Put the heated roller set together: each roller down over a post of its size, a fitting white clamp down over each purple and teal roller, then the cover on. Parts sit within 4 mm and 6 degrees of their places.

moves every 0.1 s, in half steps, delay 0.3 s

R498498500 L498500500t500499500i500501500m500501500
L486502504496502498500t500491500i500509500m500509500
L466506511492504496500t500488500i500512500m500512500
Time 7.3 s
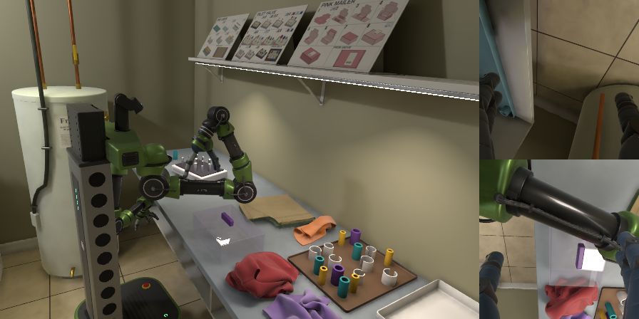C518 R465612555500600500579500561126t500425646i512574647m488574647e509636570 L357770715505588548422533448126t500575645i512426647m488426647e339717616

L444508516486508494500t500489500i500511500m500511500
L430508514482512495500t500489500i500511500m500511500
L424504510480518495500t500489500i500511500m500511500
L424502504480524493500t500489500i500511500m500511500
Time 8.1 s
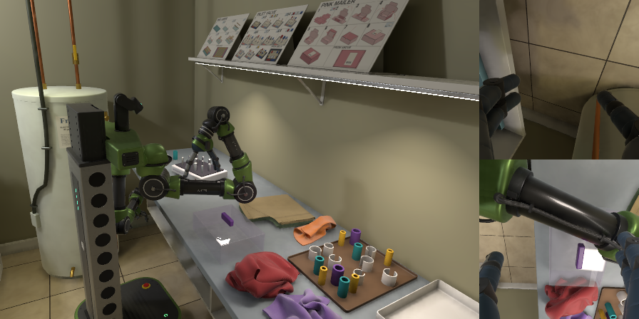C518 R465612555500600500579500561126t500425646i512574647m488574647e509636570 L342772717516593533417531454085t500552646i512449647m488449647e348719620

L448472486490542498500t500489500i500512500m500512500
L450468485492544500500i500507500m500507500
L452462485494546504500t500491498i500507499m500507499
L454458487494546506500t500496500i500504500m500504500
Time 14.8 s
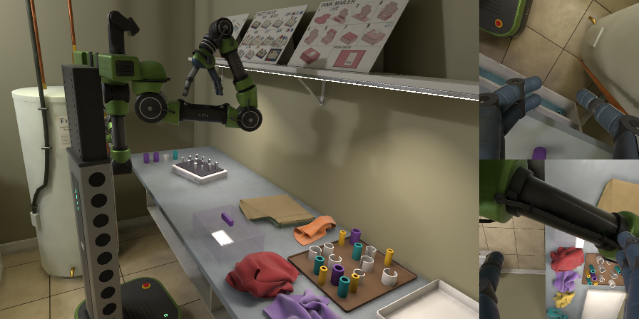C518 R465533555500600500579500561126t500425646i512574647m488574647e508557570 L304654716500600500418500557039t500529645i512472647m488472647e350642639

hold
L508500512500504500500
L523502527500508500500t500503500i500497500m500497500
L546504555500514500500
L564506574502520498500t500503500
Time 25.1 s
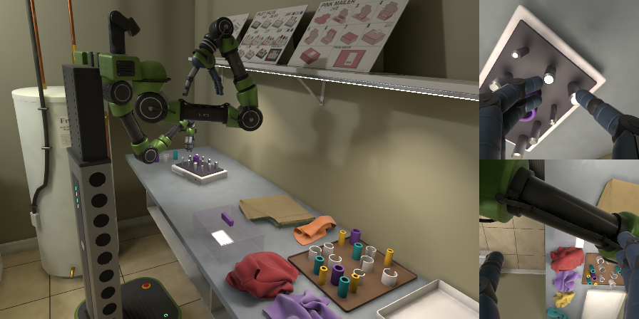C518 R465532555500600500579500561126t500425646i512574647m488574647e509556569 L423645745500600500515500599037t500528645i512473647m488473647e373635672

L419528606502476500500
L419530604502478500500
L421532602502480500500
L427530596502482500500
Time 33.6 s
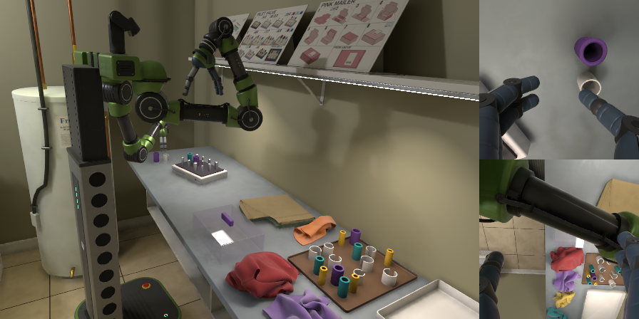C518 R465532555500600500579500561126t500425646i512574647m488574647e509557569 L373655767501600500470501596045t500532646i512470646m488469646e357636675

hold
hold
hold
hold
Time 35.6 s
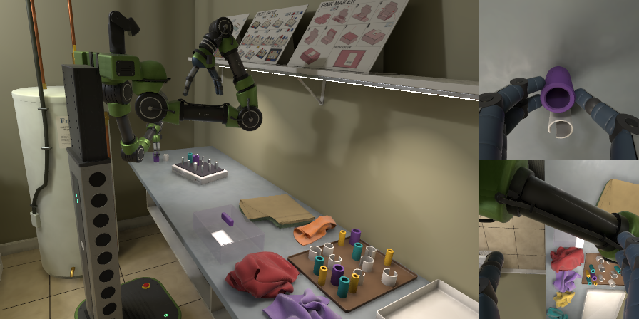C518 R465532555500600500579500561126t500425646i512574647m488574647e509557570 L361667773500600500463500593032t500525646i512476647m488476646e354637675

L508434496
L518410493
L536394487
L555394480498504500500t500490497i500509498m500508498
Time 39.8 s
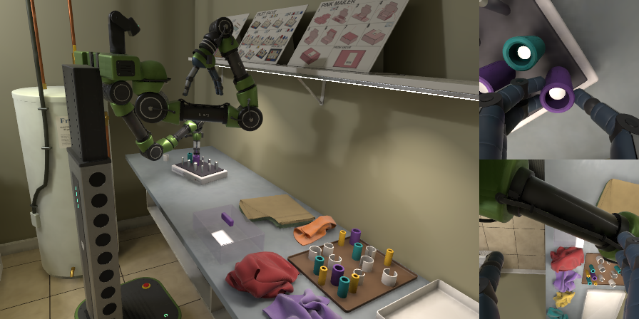C518 R465532555500600500579500561126t500425646i512574647m488574647e509556569 L434654750500600500491500600030t500524645i512476646m488476646e380631675

L536438433500498500500t500493499i500505499m500505500
L549460409500496500500t500489497i500509498m500508498
L559484394500494500500t500500501i500501500m500500501
L561498390498494500500m500499501
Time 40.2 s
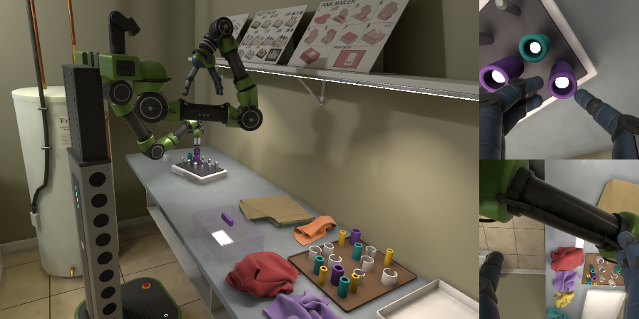C518 R465532555500600500579500561126t500425646i512574647m488574647e509556569 L436646747500600500491500600035t500526645i512474646m488474646e382630676

L561506390498494500500
L559508390
L557510392500496502500t500501500
L553510400
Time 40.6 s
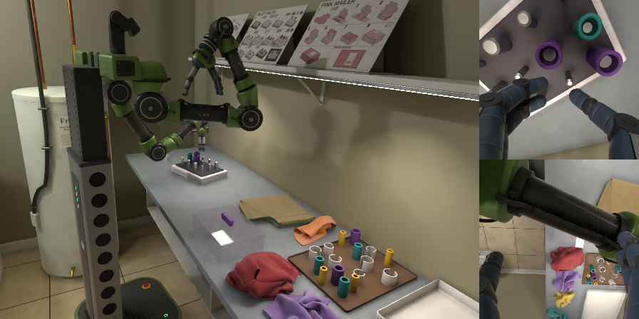C518 R465532554500600500579500561126t500425646i512574647m488574647e509556569 L446641731500600501488500599027t500522645i512478646m488478646e387630670

L542508421500496500500
L530506443
L515502468
hold
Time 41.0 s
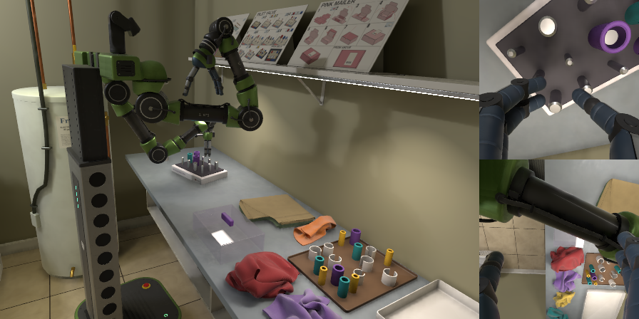C518 R465532554500600500579500561126t500425646i512574647m488574647e509556569 L456643712500600501486499599029t500524646i512477646m488477647e391630663

hold
hold
hold
hold
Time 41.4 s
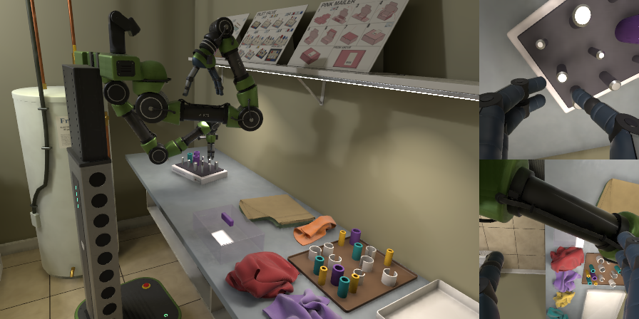C518 R465532554500600500579500561126t500425646i512574647m488574647e509556570 L460644705500600501484499599030t500524646i512477646m488477647e392630660

hold
L496500502
hold
hold
hold
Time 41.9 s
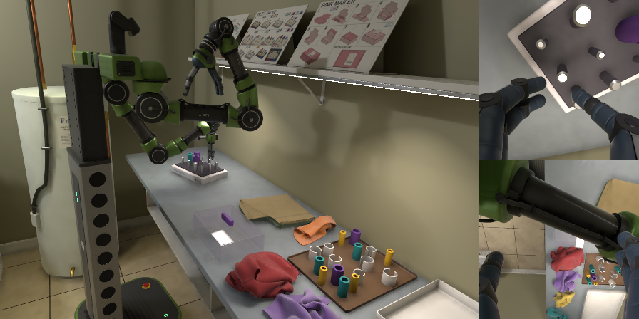C518 R465532554500600500579500561126t500425646i512574647m488574647e509556569 L460644705500600500484500599030t500524646i512477646m488477647e392630660

L498498500
R496488500e498492504 L498488500e502488502
R496472500e498476504 L498472500e502472502
R496458500e498462504 L496458500e502456502
R494456500e498460504 L496456500e502454502
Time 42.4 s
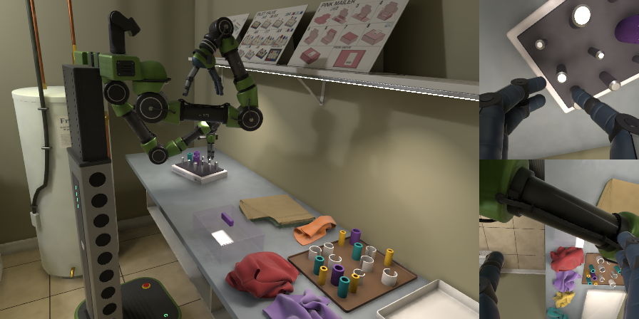C518 R465532554500600500579500561126t500425646i512574647m488574647e509556569 L460644705500600500484500599030t500524646i512477646m488477647e392630660

R494468500 L496468500e502466502
hold
hold
hold
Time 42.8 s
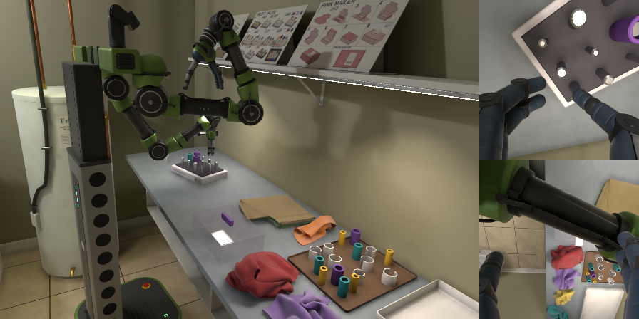C518 R465526554500600500579500561126t500425646i512574647m488574647e509551569 L460637705500600500484500599030t500524646i512477646m488477647e392624660

hold
B501497499
B503492496
B505485493
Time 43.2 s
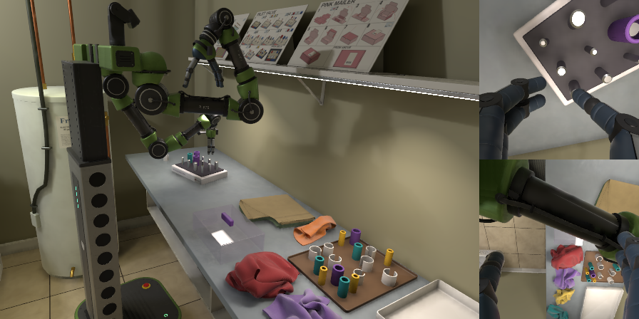C518 R465525554500600500579500561126t500425646i512574647m488574647e509549569 L460636705500600500484500599030t500524646i512477646m488477647e392622660

B507479490
B509473488
B511467485
B512461482
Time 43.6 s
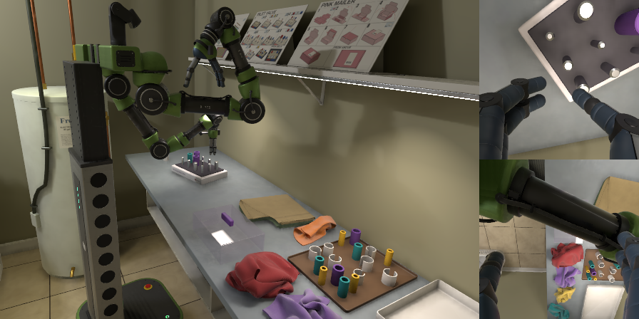C518 R467524552500600500580500560126t500425646i512574647m488574647e511549566 L465636702500600500486500599030t500524646i512477646m488477647e396622658

B513456480
B515452478
B516448476
B518444473
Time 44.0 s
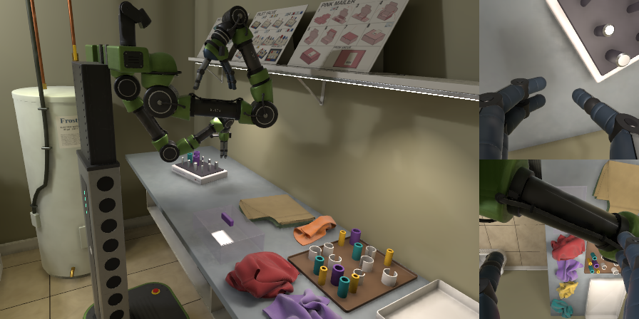C518 R478525538500600500583500556126t500425646i512574647m488574647e521549552 L483636688500600500490500600030t500524646i512477646m488477647e410622649

B519440472
B520436471
B520434470
B520432468
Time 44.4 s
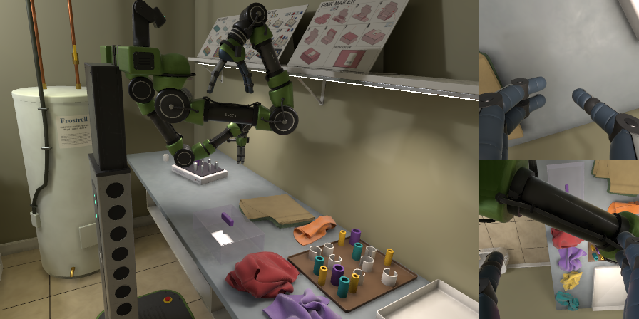C518 R493525516500600500587500550126t500425646i512574647m488574647e537549528 L509636666500600500498500600030t500524646i512477646m488477647e432622632

B520431468
B521430468
B521431468
B521431468
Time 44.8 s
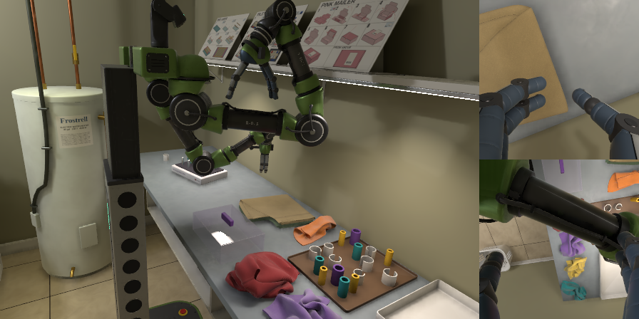C518 R510525487500600500591500542126t500425646i512574647m488574647e554549496 L539636635500600500507500600030t500524646i512477646m488477647e459622609

B521432468
L496498502 B521433469
B520435470
B519438471
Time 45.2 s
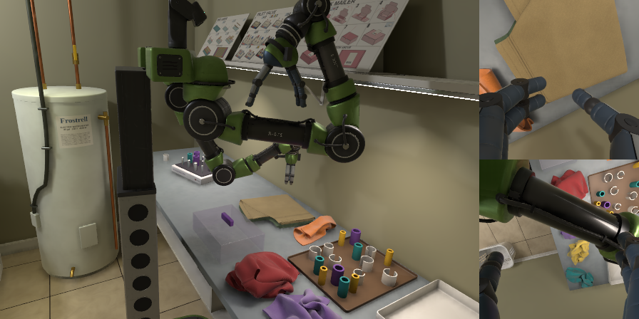C518 R524525456500600500594500533126t500425646i512574647m488574647e569549461 L567636600500600500516500599030t500524646i512477646m488477647e485622582

B518441473
B517445475
B516449476
B515454478
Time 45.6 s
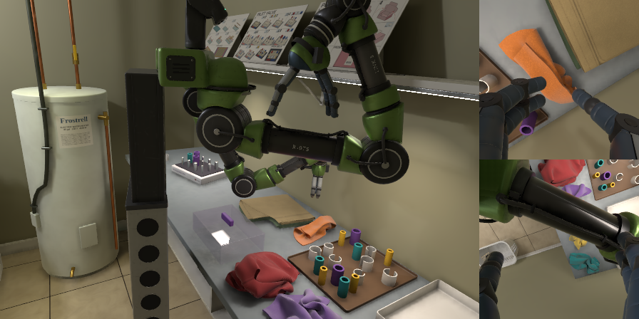C518 R535525426499600500597500525126t500425646i512574647m488574647e580549427 L590636566500600500524500597030t500524646i512477646m488477647e507622555

B513459481
B511464484
B510469486
B508475488
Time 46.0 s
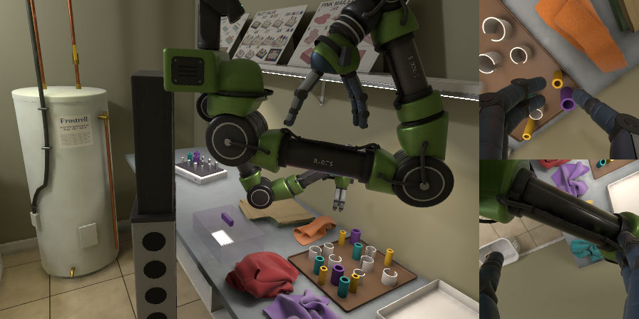C518 R542525402500600500598500518126t500425646i512574647m488574647e587549399 L606636539500600500531500595030t500524646i512477646m488477647e523622532

B506482491
B504488494
B502494497
hold
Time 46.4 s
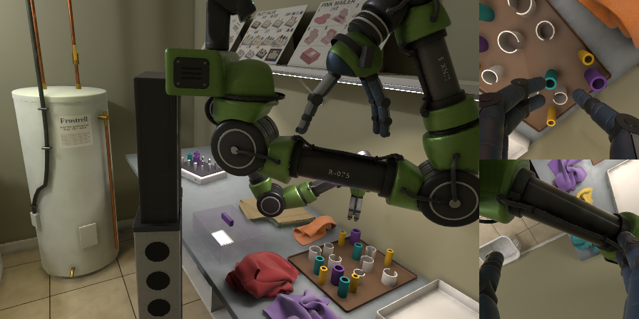C518 R545525388500600500599500514126t500425646i512574647m488574647e590548382 L614636522500600501534500594030t500524646i512477646m488477647e532622517

hold
L510506498500496500500
L528518491500492500500
L556534482500484500500
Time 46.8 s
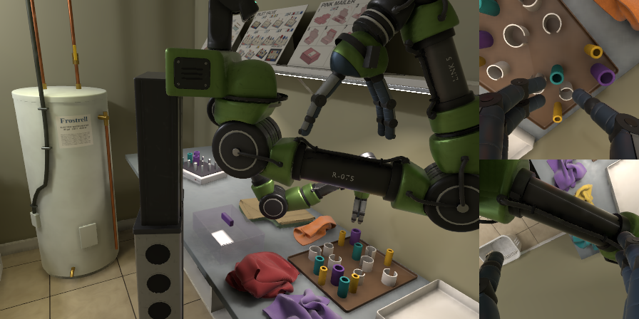C518 R545525386500600500599500514126t500425646i512574647m488574647e591548378 L615636519500600500535500594030t500524646i512477646m488477647e534622513

L577548476500476500500
L593558473500470500500
L601562471500468498500
L601562473500468498500
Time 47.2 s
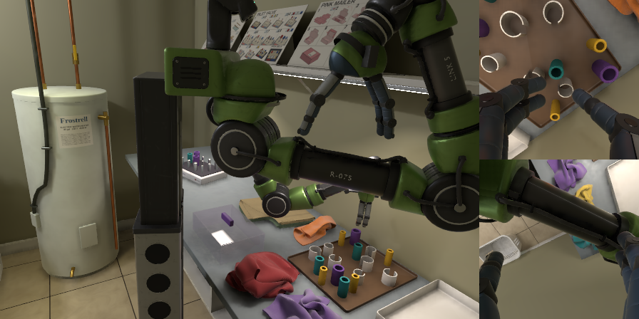C518 R545525386500600500599500514126t500425646i512574647m488574647e590549377 L621640517500600500529500596030t500524646i512477646m488477647e537620513

L595558473498470498500
L575546478498476498500
L554534482498482498500
L528518491
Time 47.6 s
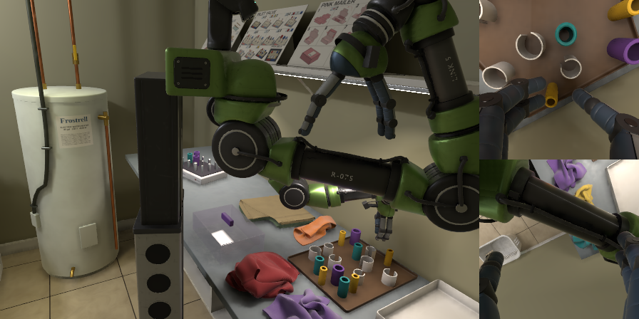C518 R545525386500600500599500514126t500425646i512574647m488574647e590549377 L639651512499600501511500599030t500524646i512477646m488477647e551610509

hold
hold
L496498502500500498500
hold
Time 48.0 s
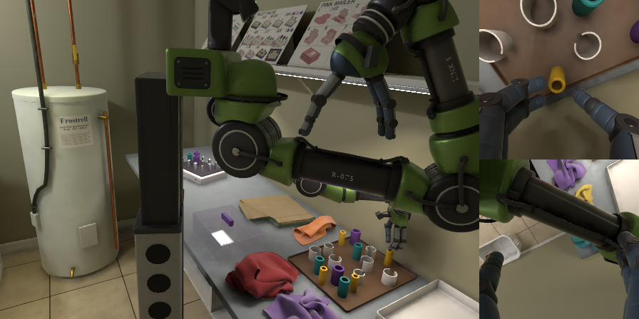C518 R545525386500600500599500514126t500425646i512574647m488574647e590549377 L648657509499600500501500600030t500524646i512477646m488477647e563596507

L498500502
L498514500
L496528500
L494540500
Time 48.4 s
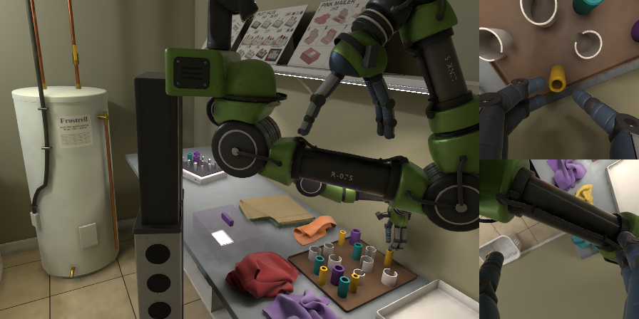C518 R545525386500600500599500514126t500425646i512574647m488574647e590549377 L648657509500600500501500600030t500524646i512477646m488477647e563596507

L496540500
L496530502
L498518502500500498500t500495500i500503501m500504500
Li500504501m500505500
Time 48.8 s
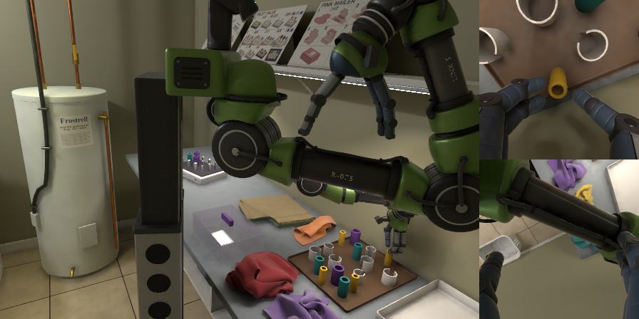C518 R545525386500600500599500514126t500425646i512574647m488574647e590549377 L648662509500600500501500600030t500524646i512477646m488477647e563595507

L496502502t500494500i500505500m500505500
Lt500495500i500506500m500505500
Lt500498499i500502499m500501499
Lt500495498i500504499m500504499
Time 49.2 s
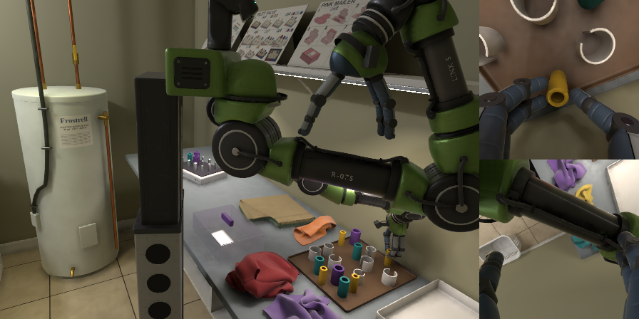C518 R545525386500600500599500514126t500425646i512574647m488574647e590549377 L649666509500600500501500600022t500520646i512480647m488481647e564594507

Lt500492497i500506498m500506498
Lt500491497i500507498m500507498
Li500507497
Li500508497
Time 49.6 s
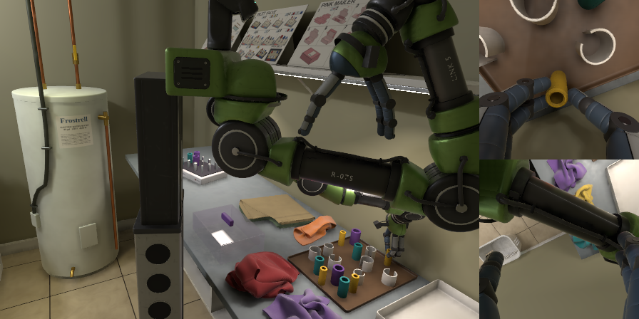C518 R545525386500600500599500514126t500425646i512574647m488574647e590549377 L648666509500600500501500600016t500517645i512483647m488483646e564594507

hold
Li500507498
hold
L496498500
